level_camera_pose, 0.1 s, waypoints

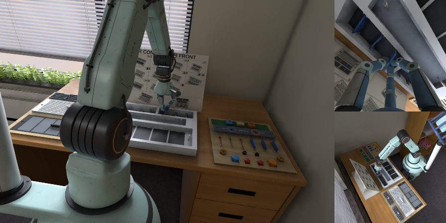R 25 499 806, 8 100 4, -98 8 -18, 2, tips 0 -11 147, 7 4 146, -7 4 146. Base. Camera 562, 4 54 84, 100 -7 0
R506625452508600504402508482002t500500500i500500500m500500500 B500500500

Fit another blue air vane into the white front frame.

R506626452509600503401509489000t500510496i495492495m504491496
